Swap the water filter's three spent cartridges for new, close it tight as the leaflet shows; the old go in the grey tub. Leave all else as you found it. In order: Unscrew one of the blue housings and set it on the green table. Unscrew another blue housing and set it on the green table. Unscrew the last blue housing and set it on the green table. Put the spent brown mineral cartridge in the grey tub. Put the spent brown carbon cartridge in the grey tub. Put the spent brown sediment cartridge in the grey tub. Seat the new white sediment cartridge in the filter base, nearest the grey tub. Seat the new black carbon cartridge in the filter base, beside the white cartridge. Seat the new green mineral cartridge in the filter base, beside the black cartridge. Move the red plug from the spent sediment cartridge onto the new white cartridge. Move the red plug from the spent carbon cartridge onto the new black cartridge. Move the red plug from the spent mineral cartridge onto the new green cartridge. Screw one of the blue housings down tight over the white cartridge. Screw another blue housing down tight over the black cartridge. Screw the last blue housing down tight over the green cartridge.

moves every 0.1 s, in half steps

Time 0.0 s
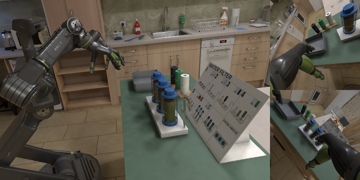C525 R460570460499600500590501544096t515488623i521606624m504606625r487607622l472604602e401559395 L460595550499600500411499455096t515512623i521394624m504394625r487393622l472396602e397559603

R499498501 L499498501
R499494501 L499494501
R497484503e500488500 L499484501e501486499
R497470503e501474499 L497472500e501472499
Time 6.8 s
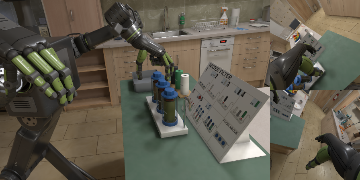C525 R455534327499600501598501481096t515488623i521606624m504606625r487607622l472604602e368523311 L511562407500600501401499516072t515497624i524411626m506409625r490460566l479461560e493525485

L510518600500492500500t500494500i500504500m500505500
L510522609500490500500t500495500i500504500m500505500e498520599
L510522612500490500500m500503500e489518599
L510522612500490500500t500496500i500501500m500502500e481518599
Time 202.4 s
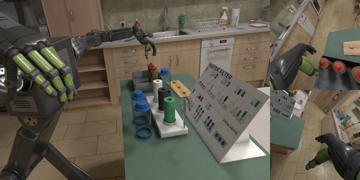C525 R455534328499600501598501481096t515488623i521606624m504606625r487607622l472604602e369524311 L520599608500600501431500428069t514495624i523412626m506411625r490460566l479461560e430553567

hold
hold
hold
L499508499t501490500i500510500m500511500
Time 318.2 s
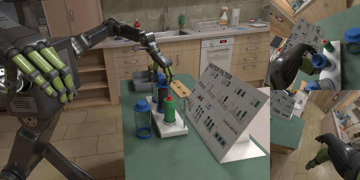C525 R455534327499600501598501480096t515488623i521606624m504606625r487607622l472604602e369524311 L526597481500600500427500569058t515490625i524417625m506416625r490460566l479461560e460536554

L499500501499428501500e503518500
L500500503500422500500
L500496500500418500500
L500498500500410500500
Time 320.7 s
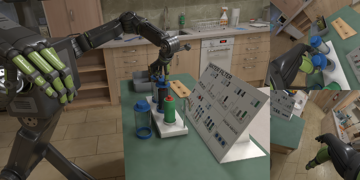C525 R455534327499600501598501480096t515488623i521606624m504606625r487607622l472604602e369524311 L526597481500600500537500407047t515485625i524423626m506423626r490460566l479461560e490527512

L499500501499502499500t500501500i500505500m500505500
Li500505500m500506500
L497498503500504500500t501488498i499505499m500505498r500500499l500500499
L499498501500522500500t502474494i499511497m500511496r500500497l500500498
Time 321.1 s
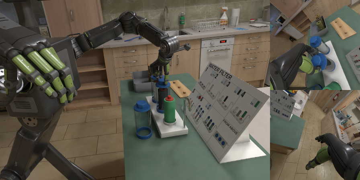C525 R455534327499600501598501481096t515488623i521606624m504606625r487607622l472604602e369524311 L526597481500600500535500406042t515485625i524428626m506428626r490460566l479461559e489527513

L500498500500546500500t503462488i498517495m499516493l501500497
L499498501501572499500t502465489r500500497e485480524
L499498501500594497500t502464489i498519495m500518493r500500497l501499497
L497498503500604500500t502465489e469482554
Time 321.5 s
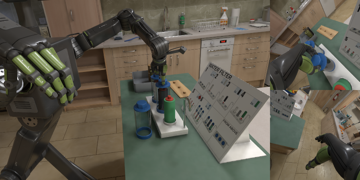C525 R455534327499600501598501480096t515488623i521606624m504606625r487607622l472604602e369524311 L526597481500600500484500401038t516481624i524428625m506428625r490460562l479461556e486523518

L499498501500606500500r500500497l500500498
L499498501500606500500r500500497l500500498e459516581
L497498500500606500500
L497498500500606497500r500499497l500499498
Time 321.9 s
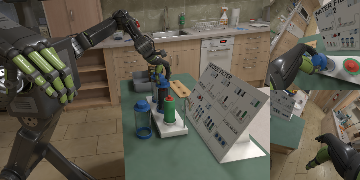C525 R455534327499600501598501481096t515488623i521606624m504606625r487607622l472604602e369524311 L526598481499600500418499443038t516481624i524428625m507428625r491460559l479460553e477525534

L497498500499606499500e435546591
L496498501499602499500
L496498501500596497500r499499499l500499499
L496496501500588497500
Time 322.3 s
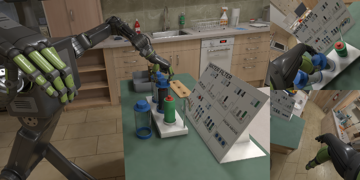C525 R455534328499600501598501480096t515488623i521606624m504606625r487607622l472604602e369524311 L526598481500600501401499517038t516481624i524428625m507428625r490459557l479459552e464534551

L496496501500580500500
L496496501499574501500i497520494m499519493r500498499l500499499
L496496501497572500500
L496496501499570499500
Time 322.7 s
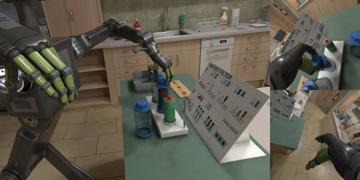C525 R455534327499600501598501480096t515488623i521606624m504606625r487607622l472604602e369524311 L526598481499600501423499563038t515481624i524428625m507428625r490458556l478458551e460538554

L497496503499570499500
L497496503499576501500
L497496503499580501500
L497496503499578501500
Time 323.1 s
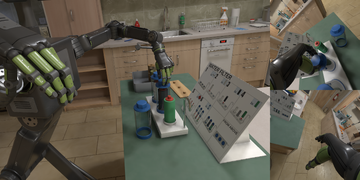C525 R455534327499600501598501480096t515488623i521606624m504606625r487607622l472604602e369524311 L526598481501600501476499597038t515481624i524428625m506427625r490457556l478458551e465540551

L497496503499560501500
L497496503499540501500e524498479
L497496503499532501500
L496496504501532501500
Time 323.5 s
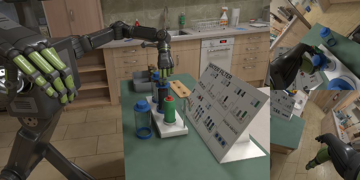C525 R455534327499600501598501481096t515488623i521606624m504606625r487607622l472604602e369524311 L526598480501600500512500599038t517481624i523428625m506428625r490457556l478458551e471541546

L496496504501532501500
L496496504500530503500t499466489
L496496504499522501500
L496496504499516501500t497466489
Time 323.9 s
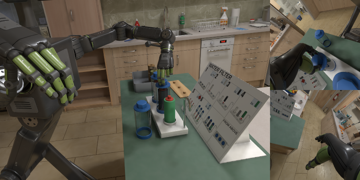C525 R455534327499600501598501480096t515488623i521606624m504606625r487607622l472604602e369524311 L526598480501600500532499595038t519481624i523427625m506428625r490457556l478458551e475542543

L496496504500512503500
L496496504500512503500t495466489
L496496504500512503500
L496496504500512503500
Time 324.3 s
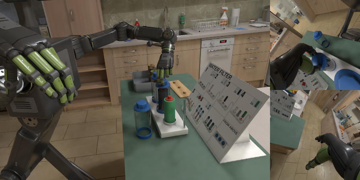C525 R455534327499600501598501480096t515488623i521606624m504606625r487607622l472604602e369524311 L526598480501600500539499592038t519481624i523427625m506428625r490457556l478458551e476542541

L496496504499512501500
L496496504499512501500
L497498503500500500500t494466489
hold
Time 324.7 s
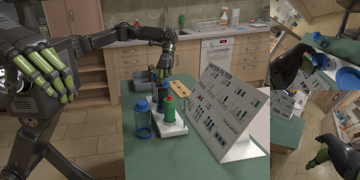C525 R455534327499600501598501481096t515488623i521606624m504606625r487607622l472604602e369524311 L526598480502600500543499590038t519481624i523427625m505429625r490457556l478458551e477542541

hold
hold
Lt493466489i499520495m500517494
hold
L497498503499506501500
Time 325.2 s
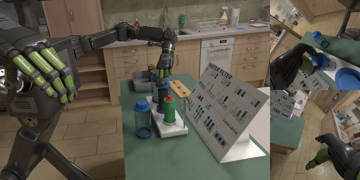C525 R455534327499600501598501481096t515488623i521606624m504606625r487607622l472604602e369524311 L526598480502600500543499590038t518481624i523427626m505428625r490457556l478458551e477542541

L497498503499512501500t492466488
L497498503501516501500
L499498501500498500500t490466488
hold
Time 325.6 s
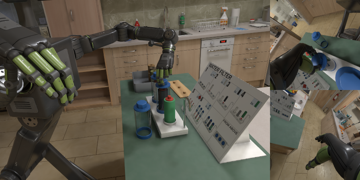C525 R455534327499600501598501481096t515488623i521606624m504606625r487607622l472604602e369524311 L526598480501600500543500590038t518481624i523427626m505428626r490457556l478458551e477543540

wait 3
Lt493476494i499515497m501513496
Lt497493499i500504499m500504499
Lt500501500i500499500m500499500
L499498501500502500500t500503500i500496500m500497500
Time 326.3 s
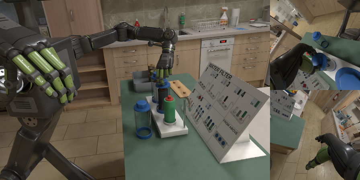C525 R455534327499600501598501480096t515488623i521606624m504606625r487607622l472604602e369524311 L526598480501600500543500590040t518482624i523426626m505428626r490457556l478458551e477543540

Lt499505500i500495500m500494500
L497496503t497510499i500489499m501488499r500501502l500501501
L496486501500500500500t497507500i500493500r500502506l501502505
L494472497500496500500t498504500m501495500r500502504l500502504
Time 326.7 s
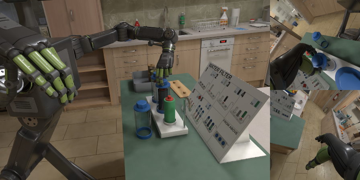C525 R455534327499600501598501480096t515488623i521606624m504606625r487607622l472604602e369524311 L526597481501600500543500590059t517490624i523416625m505417625r490458558l478459552e477542540

L484456485500482500500t499500500r500501507l501502506
L473448468500462500500t499499500m501501500r500501505
L459464448500440500500r500501505l501501504e459474536
L447486437500424500500r500500502e458472534
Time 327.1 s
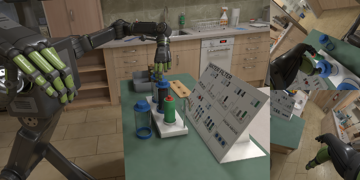C525 R455534327499600501598501481096t515488623i521606624m504606625r487607622l472604602e369524311 L521589473502600501517499599059t515491624i523416626m506417625r490460565l479461558e472538545

L447496437499424501500t500499500l500500501e465476527
L455498444496434501500e479476513
L460500449497440500500e490470499
L462500451499442501500e500464489
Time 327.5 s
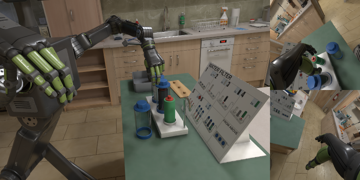C525 R455534327499600501598501480096t515488623i521606624m504606625r487607622l472604602e369524311 L511588461501600501466499594058t515490624i523416626m507417625r490460566l479461559e467532548

L460498452499444501500
L462498453499446501500e524474470
L462500453499442501500e539492457
L462500451499438501500e554498440
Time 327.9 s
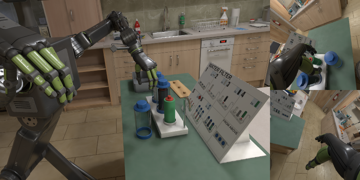C525 R455534327499600501598501480096t515488623i521606624m504606625r487607622l472604602e369524311 L503588450500600502430499572058t515490624i523416626m507417625r490460566l479461559e472527542

L467502456497444500500e552490430
L479506470497462500500e538490445
L489508486499480501500
L494504497
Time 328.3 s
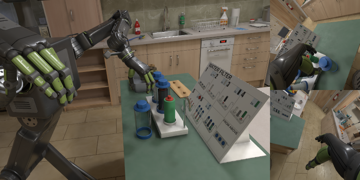C525 R455534327499600501598501480096t515488623i521606624m504606625r487607622l472604602e369524311 L498589442500600501412500548058t515490624i523416626m507417625r490460566l479461559e480525530

hold
hold
L499498501
L499502501
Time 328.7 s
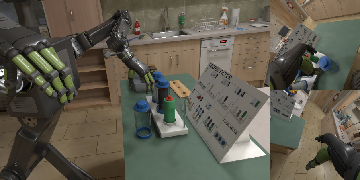C525 R455534327499600501598501480096t515488623i521606624m504606625r487607622l472604602e369524311 L498590443500600500412500548058t515490624i523416626m507417625r490460566l479461559e480525530

L499512501
L499526501
L496542501
L497550503
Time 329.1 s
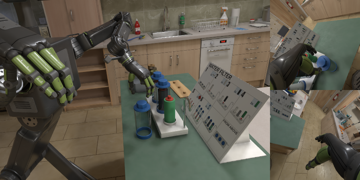C525 R455534327499600501598501480096t515488623i521606624m504606625r487607622l472604602e369524311 L497595442500600501412499548058t515490624i523416626m507417625r490460566l479461559e482528529

L500550503499500499500
L500544503
L497532503e507516493
L499518501
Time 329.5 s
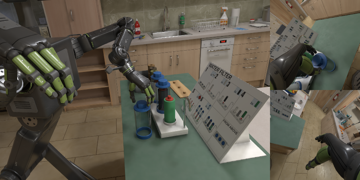C525 R455534327499600501598501480096t515488623i521606624m504606625r487607622l472604602e369524311 L497605442500600500412500548058t515490624i523416626m507417625r490460566l479461559e484534528

hold
L499500501
hold
hold
Lt500494500i500504500m500505500
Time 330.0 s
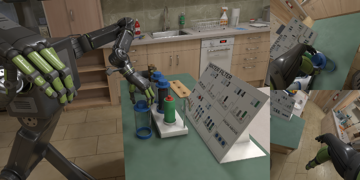C525 R455534327499600501598501480096t515488623i521606624m504606625r487607622l472604602e369524311 L497606442500600500412500548058t515490624i523416626m507417625r490460566l479461559e485535528

hold
Li500504500m500505500
L500498503500498500500t500496500i500505500m500505500
Lt500496500i500505500m500505500
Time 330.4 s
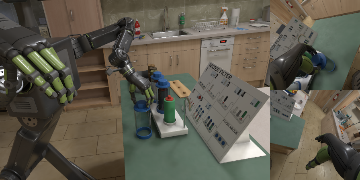C525 R455534327499600501598501480096t515488623i521606624m504606625r487607622l472604602e369524311 L498606442500600500412500547046t515483624i523422626m507423625r490460566l479461559e485535528

Li500505500m500505500
Lt500497500i500506500m499500500
Lt500501500i500506500
Lt500494499i500503499m500504499
Lt501482497i499508498m500510498r500500498l500499498
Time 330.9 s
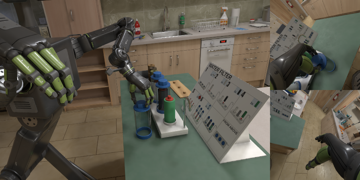C525 R455534327499600501598501480096t515488623i521606624m504606625r487607622l472604602e369524311 L498606442500600500412500547042t515483624i524426626m506426625r490460566l479461559e485535528

Lt502470492i499513496m500515495r500500497l501500497
Lt503468491i499515496m500514495l501499497
Lt503468491i498516496m500516495r500500497l501499497
Lr500500497
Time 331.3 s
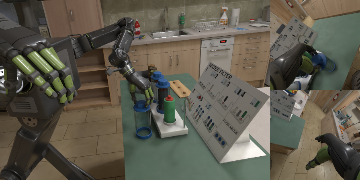C525 R455534327499600501598501480096t515488623i521606624m504606625r487607622l472604602e369524311 L498606442500600500412500547039t515481624i524427625m506427625r490459562l479460555e485535528

Ll500500498
Lr500500497l500500498
hold
Lr500499497l500499498
hold
L497496503
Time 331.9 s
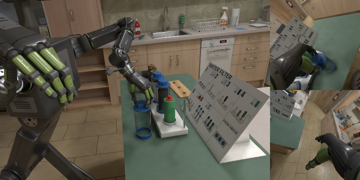C525 R455534327499600501598501480096t515488623i521606624m504606625r487607622l472604602e369524311 L498606442500600500412500547039t515481624i523427625m506427625r491459558l479459552e485535528

L497486503r499499498l500499499
L500472503499496499500
L500454503500484500500
L497438503500468500500
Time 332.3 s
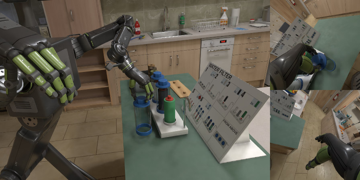C525 R455534327499600501598501481096t515488623i521606624m504606625r487607622l472604602e369524311 L498601443500600500409500542039t515481624i523427625m506427625r490458556l478458551e484532527

L497418500500446500500e504438456
L499402501500428500500e501422436
L499390501500416500500e495416428
L499386501500412500500e487418425
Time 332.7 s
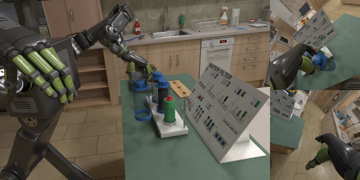C525 R455534327499600501598501480096t515488623i521606624m504606625r487607622l472604602e369524311 L498578442501600499401500484039t515481624i523427625m506427625r490458556l478458551e484517516

L499384501501410501500e467404425
L501388504501410501500e440386427
L520408511500410500500e429392430
L545432517500410500500e437422430
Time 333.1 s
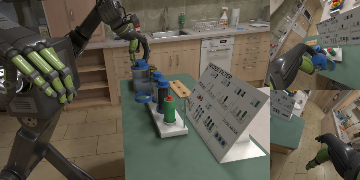C525 R455534327499600501598501480096t515488623i521606624m504606625r487607622l472604602e369524311 L501557444500600500433500426039t515481624i523427625m506427625r490458556l478458551e473495501

L576462525500410500500e479472434
L601484532500412500500e520516441
L606498535500414500500e541538442
L599504534500418500500e546550442
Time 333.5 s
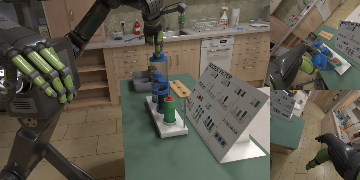C525 R455534327499600501598501480096t515488623i521606624m504606625r487607622l472604602e369524311 L519553449499600500486500401039t515481624i523427625m506427625r490458556l478458551e475495487

L569522524499426499500e542552446
L537540514500434497500e528544452
L514538508500452497500e517530466
L501524504500472497500e511518480
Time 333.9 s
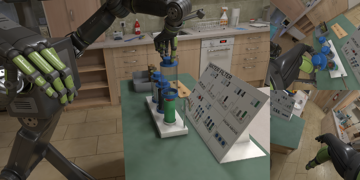C525 R455534327499600501598501480096t515488623i521606624m504606625r487607622l472604602e369524311 L530562452500600501536501407039t515481624i523427625m506427625r490458556l478458551e482504478

L499512504
L499504504500498500500
hold
L499498501
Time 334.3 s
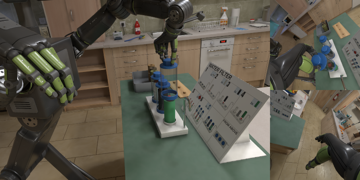C525 R455534327499600501598501481096t515488623i521606624m504606625r487607622l472604602e369524311 L530563453500600501539501408039t515481624i523427625m506427625r490458556l478458551e482506477

hold
L497504500
L496516499
L497532500
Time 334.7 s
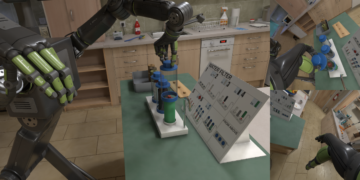C525 R455534327499600501598501480096t515488623i521606624m504606625r487607622l472604602e369524311 L530566452500600501539501408039t515481624i523427625m506427625r490458556l478458551e483506477

L499544501
L499552501497500500500
L499558501e520532511
L499556504
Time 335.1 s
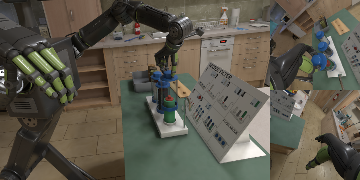C525 R455534327499600501598501481096t515488623i521606624m504606625r487607622l472604602e369524311 L530578451500600500539500408039t515481624i523427625m506427625r490458556l478458551e486511478

L499556504
L497550503
L497546500
L499534501
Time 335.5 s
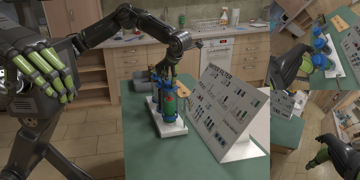C525 R455534327499600501598501480096t515488623i521606624m504606625r487607622l472604602e369524311 L530590451500600500539500408039t515481624i523427625m506427625r490458556l478458551e489517479

L497524503
L499512504499500499500
hold
Lt504468490r500499500
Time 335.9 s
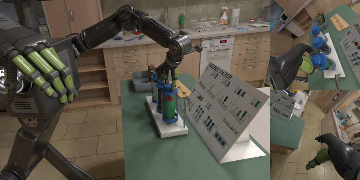C525 R455534327499600501598501481096t515488623i521606624m504606625r487607622l472604602e369524311 L530592452500600500539500408039t515481624i523427625m506427625r490458556l478458551e490519479

hold
hold
L497498503
L494500506
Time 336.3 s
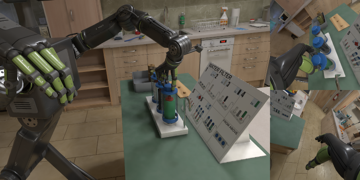C525 R455534327499600501598501480096t515488623i521606624m504606625r487607622l472604602e369524311 L530593452500600500539500408039t516480624i523427625m506427625r490457556l478458551e490519479

L494502506
L499502504
L500506503
L499506501
